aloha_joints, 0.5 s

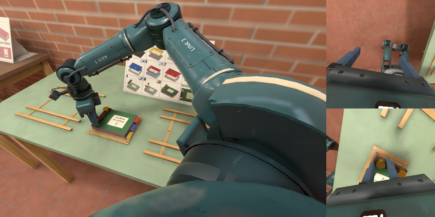R joints 107 34 -125 86 -73 67 165, 520 -212 54, 0 0 -100, 86 -52 0, 32. L joints -9 121 41 120 -48 98 -134, 304 284 322, 0 0 -100, 0 -100 0, 110. Torso joints 353. Base. Head -54 43. Camera 78 -67 467, 43 -59 -68, -81 -59 0
[-0.150, 2.108, 0.721, 2.088, -0.838, 1.711, -2.330, 1.00, 1.868, 0.600, -2.182, 1.504, -1.273, 1.164, 2.878, 0.29, 0.353, 0.000, 0.000, 0.000, -0.936, 0.750]

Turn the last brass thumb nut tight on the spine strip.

[-0.150, 2.109, 0.721, 2.088, -0.838, 1.711, -2.330, 1.00, 1.809, 0.629, -2.086, 1.500, -1.338, 1.221, 1.905, 0.29, 0.353, 0.000, 0.000, 0.000, -0.936, 0.750]
